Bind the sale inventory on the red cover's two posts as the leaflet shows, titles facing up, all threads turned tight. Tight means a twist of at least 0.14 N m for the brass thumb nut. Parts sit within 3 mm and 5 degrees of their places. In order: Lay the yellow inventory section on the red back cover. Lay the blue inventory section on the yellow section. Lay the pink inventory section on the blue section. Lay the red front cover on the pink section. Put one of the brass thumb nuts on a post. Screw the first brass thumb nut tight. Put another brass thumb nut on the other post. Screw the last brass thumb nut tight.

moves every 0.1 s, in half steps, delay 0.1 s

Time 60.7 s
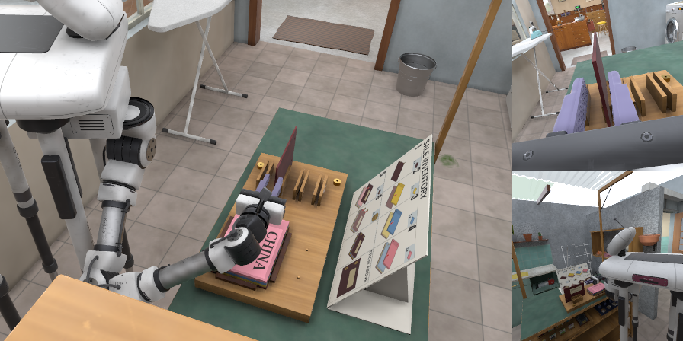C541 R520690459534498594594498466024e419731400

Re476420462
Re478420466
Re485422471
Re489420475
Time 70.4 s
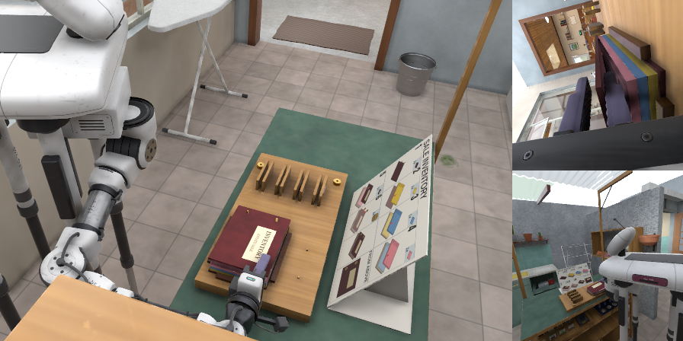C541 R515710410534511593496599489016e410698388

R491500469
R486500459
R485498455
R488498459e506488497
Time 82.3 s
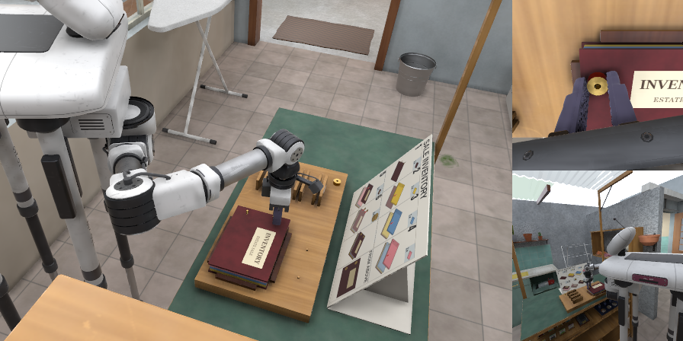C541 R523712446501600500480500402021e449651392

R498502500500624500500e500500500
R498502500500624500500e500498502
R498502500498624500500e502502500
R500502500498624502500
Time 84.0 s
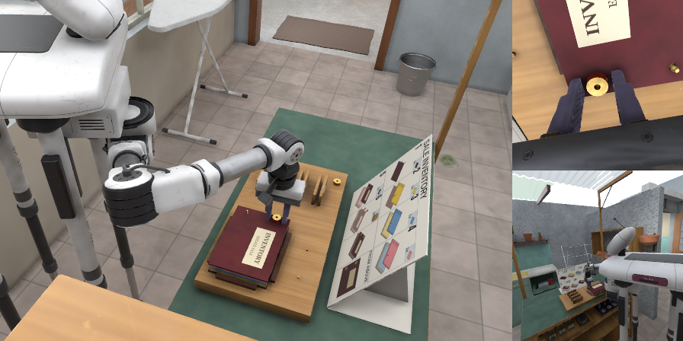C541 R523713446500600500402500518031e449649393

R500500500500376500500e509548487
R500500500502374500500
R500500500502374502500
R500500500500374500500
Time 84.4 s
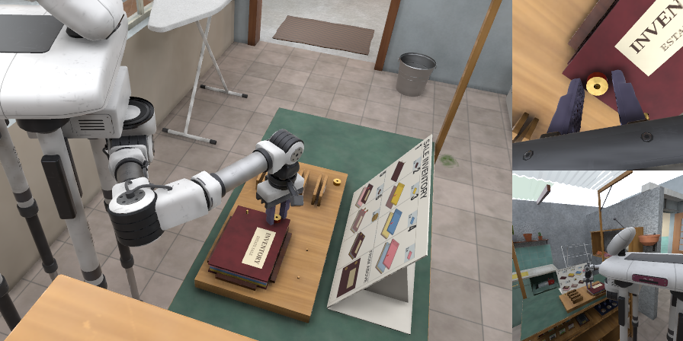C541 R523713445500600500425501434031e450658390

R500500502500376500500
R500500500500376500500
R502500500502374500500
R500502500502374500500e502516498
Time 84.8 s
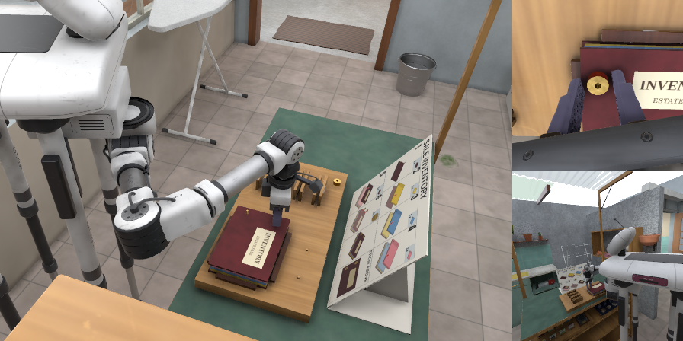C541 R523712446500600500504500400031e452665389

R500500500500376500500e500498500
R500500500500376500500
R500500500500374500500e500500500
R500502500502374500500e496492500
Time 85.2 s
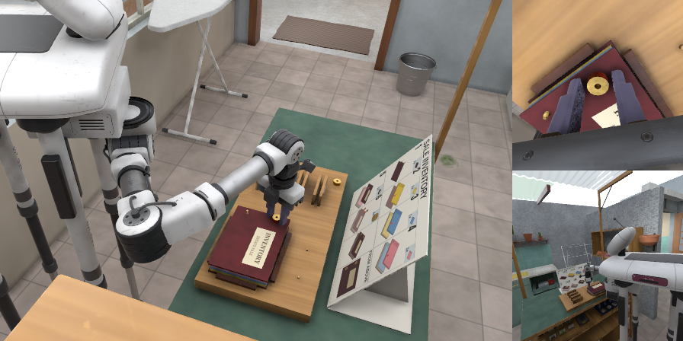C541 R523712446500600500581500441031e453667389

R500500500502376500500
R500500500500376502500e504508500
R500500500500374500500e500492502
R500500500500374500500
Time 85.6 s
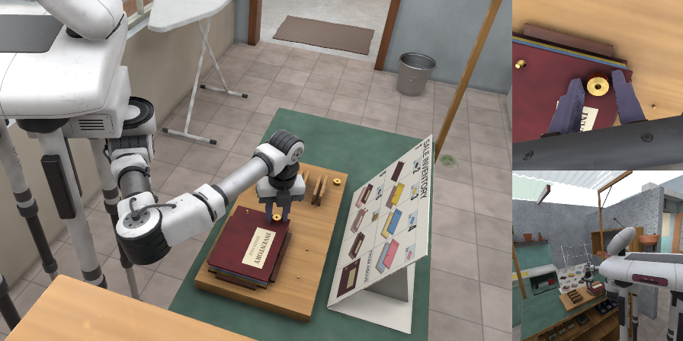C541 R523713446500600500596500527031e453668389

R500500498502376500500e502510500
R500500500502376502500e498494500
R500500500500374500500
R500498500500382500485
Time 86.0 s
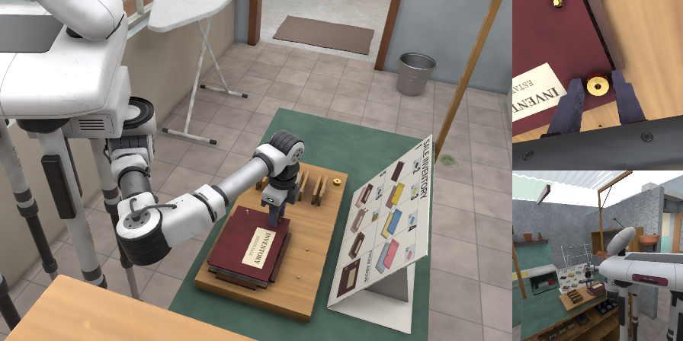C541 R523713445500600501539499592031e453667389

R500500500500424500500e504512500
hold
hold
hold
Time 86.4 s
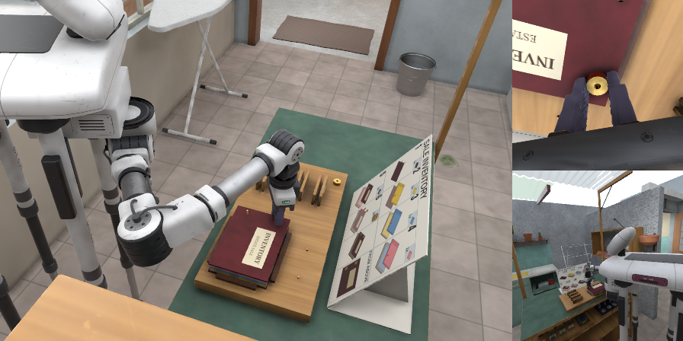C541 R523713446501600500484500599021e453669389

hold
R500500500500550500500
R500500500500600500500
R500500500498624500500
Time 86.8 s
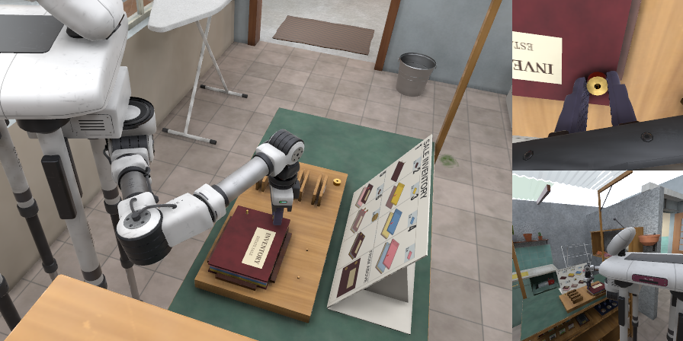C541 R523713446501600500507500600021e453668389

R498500500498624500500
R498500500500624500500
R498500500500624500500
R500500500500626500500
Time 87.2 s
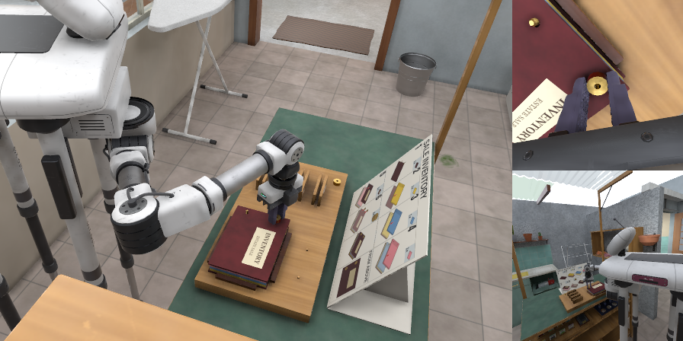C541 R523713445500600500582499557021e451661390

R500500500498626500500
R500500500498626500500
R500500500498624500500e493466509
R500500500500624500500e498490502
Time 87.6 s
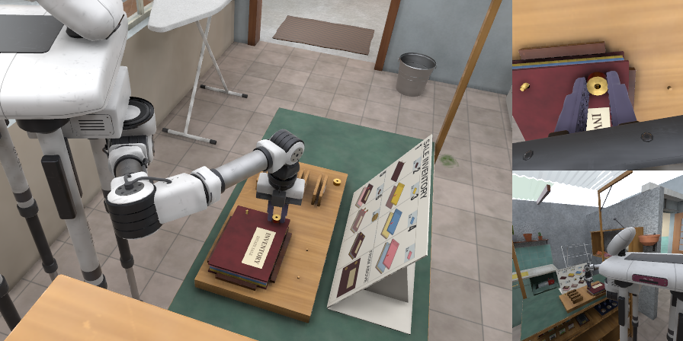C541 R523713445500600500596500471021e450653392

R500500500500626500500e498492502
R500500500498626500500e500504498
R500500500498626500500
R500500500498624500500e502506498
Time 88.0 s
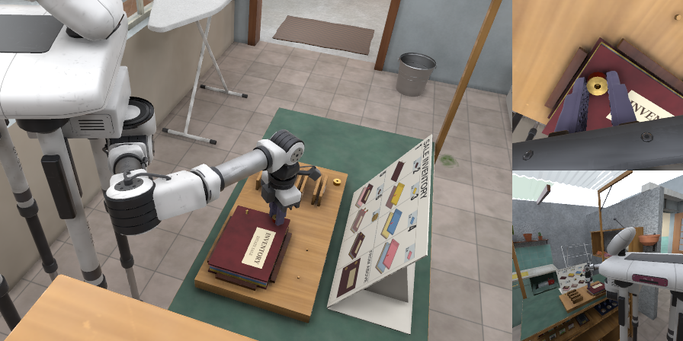C541 R523713446500600500537500407021e449651392

R500500500498624500500e500502498
R500500500498626500500e500500500
R500500500498626500500e500498500
R500500500498626500500e500504498
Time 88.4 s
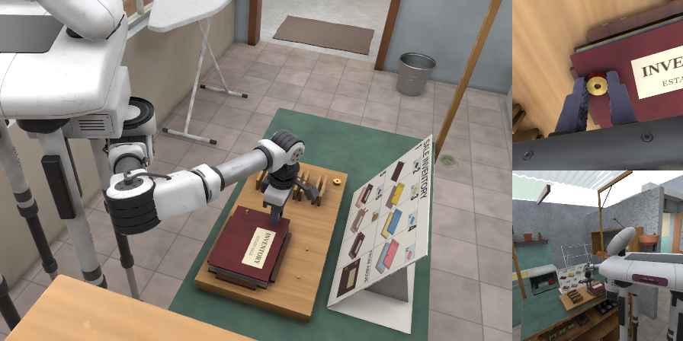C541 R523713446500600500451500413021e449651392

R500500500498626500500e500504498
R500500500498626500500e498492502
R500500500498624500500e500502498
R500500498498624500500
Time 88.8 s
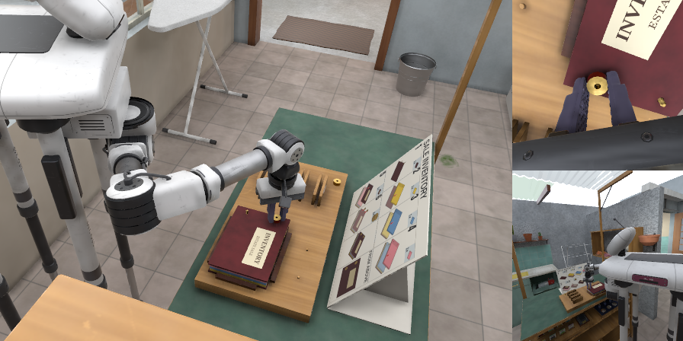C541 R523713446500600500401500485021e449651392

R500500498498616500510e497476508
R500500498500576500500
R500500500500530500500
hold
